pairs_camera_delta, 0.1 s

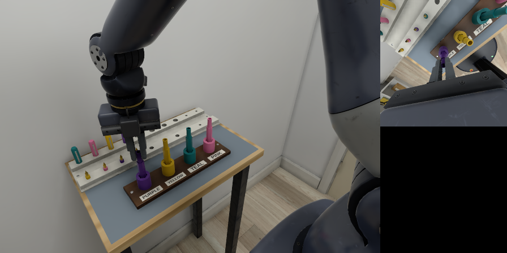R -114 59 513, 3 82 57, 98 -13 13, 11. Base. Camera 434, -3 -82 -57

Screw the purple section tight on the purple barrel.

position x=-1 y=+1 z=+0 rotation rx=+0.8 ry=+22.2 rz=+15.3 grip=-11 | base forward=+0 left=+0 turn_left=+0.0
